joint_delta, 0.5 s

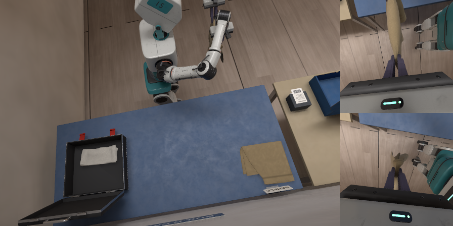R joints 128 29 -94 90 -55 96 -27, 425 -90 408, 3 14 -99, -100 -1 -3, 12. L joints 120 30 -84 88 119 -103 -25, 435 99 408, 3 -14 -99, -100 -1 -3, 9. Torso joints 383. Base. Camera 97 -973 1556, -5 38 -92, 98 -16 -12

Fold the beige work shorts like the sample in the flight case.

R501501501501501500501495 L501500500501500500501496 B352500500
